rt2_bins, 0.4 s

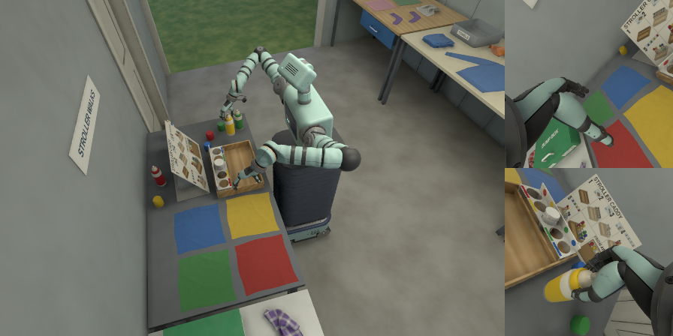R 399 -279 219, -1 -1 -100, 94 35 -1, 37, tips 13 10 104, 18 59 106, 4 59 106. L 413 379 397, 0 0 -100, -100 0 0, 81, tips 13 10 103, 18 -89 104, 3 -90 105. Base. Camera 497 1088 1356, -10 -63 -77, -97 24 -7

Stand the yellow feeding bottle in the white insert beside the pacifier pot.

0 134 166 135 128 128 128 185 128 128 128 128 128 128 128 128 128 128 128 128 128 128 128 0 128 128 128 128 128 128 128 128 128 128 128 128
